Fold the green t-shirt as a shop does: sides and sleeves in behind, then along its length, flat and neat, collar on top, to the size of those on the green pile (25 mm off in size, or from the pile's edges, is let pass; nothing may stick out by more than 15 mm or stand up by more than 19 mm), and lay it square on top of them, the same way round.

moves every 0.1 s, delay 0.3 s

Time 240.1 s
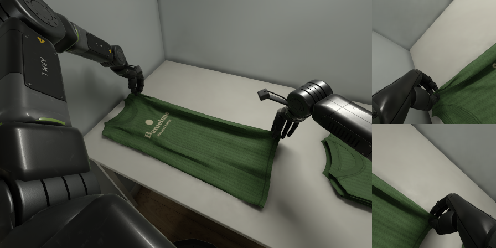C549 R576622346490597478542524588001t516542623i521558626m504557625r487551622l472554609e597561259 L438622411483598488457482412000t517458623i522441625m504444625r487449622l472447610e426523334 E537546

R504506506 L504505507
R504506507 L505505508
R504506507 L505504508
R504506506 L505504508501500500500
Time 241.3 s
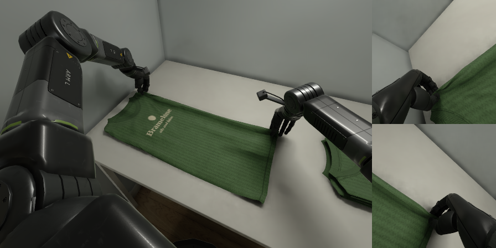C549 R579629354489597478542525587001t516542623i521558626m504557625r487551622l472554609e588565265 L443629420484598489458483411000t517458623i522441625m504444625r487449622l472447610e433535339 E537546

hold
hold
hold
hold
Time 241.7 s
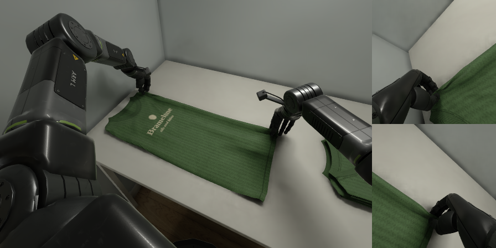C549 R580630355490597478542524588001t516542623i521558626m504557625r487551622l472554609e586565266 L443629421484598490458484411000t517458623i522441625m504444625r487449622l472447610e434535340 E537546

R500499498500500501500
Rt502521491 Lt501481491r500499500l500499500
R500500498t500511495i499491497m501499498r500505500l499504501 L500500498t500490495i499507497m500502498r500495500l499495500e506502502
R500501498t499495500i500502499m500506500r500511500l499511501 Lt498505500i499497499m500493500r500489500l498489500e513500504
R500501498t499485501i500509500m500511500r500516500l500515500 L500500498t498515502i499491500m500489500r500484500l500487500
Rt499483502i500510500m500510501r500512500 Lt498517502i500490500m500489500r500488500
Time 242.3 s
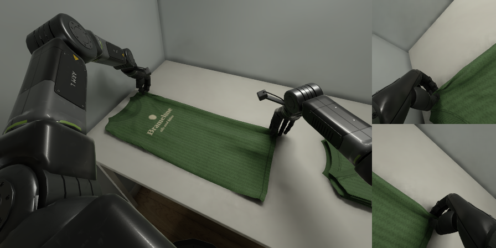C549 R580630355489597478542525588001t516542623i521558626m504557625r487552622l472554609e586565266 L443630421484598490458484411000t517458623i522441625m504444625r487448622l472446610e435535340 E537546

Rm500507500r500507500l501507499 Lt499514502r500493500l501492500
Rt500495501i500503500m500502500 Lt500506500i500498500
Rt500499500l500502500 Lt500501500r500499500
hold
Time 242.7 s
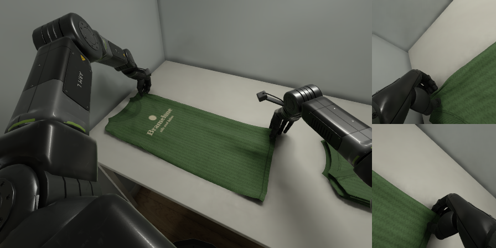C549 R580631355489597478542525587026t515526625i521567625m504568626r487567622l472569609e586566266 L443630421484598490458484411026t515473624i521432625m504432625r487433622l472432610e438535341 E537546

Lm500501500
R500497499 L501496499
R501495500 L501495500
R501492500501500499500 L501492500
R501489500 L500489500501500500500
R501486500502500499500 L501485499
